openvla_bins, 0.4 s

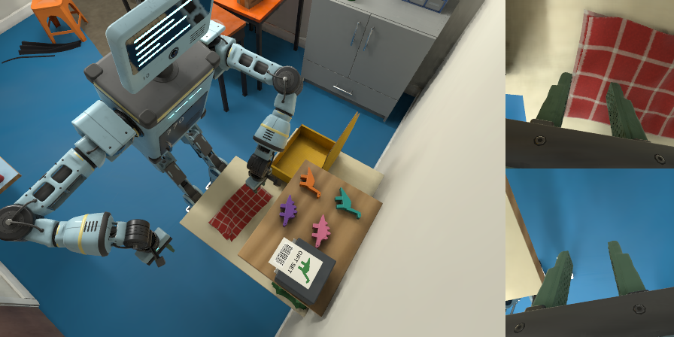R -312 312 1035, 18 55 82, -60 72 -35, 40. L 27 80 1243, 2 46 89, -67 66 -33, 39. Base. Camera 1936, -3 -46 -89

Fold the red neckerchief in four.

128 128 128 128 128 128 92 128 135 141 128 128 128 90 128 128 128
